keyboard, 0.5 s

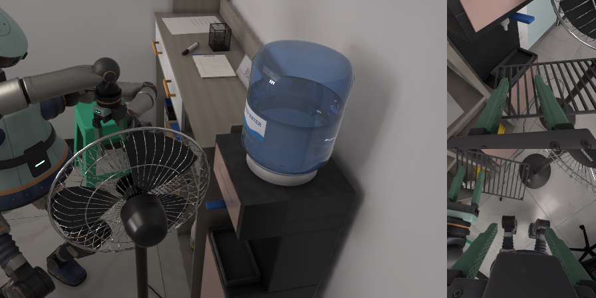R -246 749 957, 0 100 0, -51 0 -86, 80. L -95 921 1042, 68 54 -49, -59 1 -81, 43. Camera 1768, 6 61 79, 100 -9 0

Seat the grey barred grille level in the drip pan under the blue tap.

R> f45 L> f45 x9
